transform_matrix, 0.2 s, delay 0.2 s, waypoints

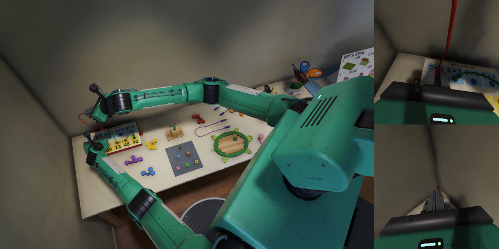R 794 59 326, 74 35 -57, 43 -90 0, 0. L 841 63 57, 69 -44 -58, -54 -84 0, 10. Base. Camera 181 268 1108, 27 -46 -85, -80 -60 6
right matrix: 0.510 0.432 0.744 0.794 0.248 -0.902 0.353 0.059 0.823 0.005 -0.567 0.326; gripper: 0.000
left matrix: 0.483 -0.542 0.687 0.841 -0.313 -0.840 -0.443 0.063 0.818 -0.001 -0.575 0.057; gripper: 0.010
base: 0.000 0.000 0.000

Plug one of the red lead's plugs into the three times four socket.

right matrix: 0.509 0.436 0.742 0.795 0.251 -0.900 0.356 0.059 0.823 0.005 -0.568 0.326
left matrix: 0.496 -0.543 0.677 0.835 -0.316 -0.840 -0.442 0.063 0.809 0.006 -0.588 0.039; gripper: 0.000
base: 0.000 0.000 0.001
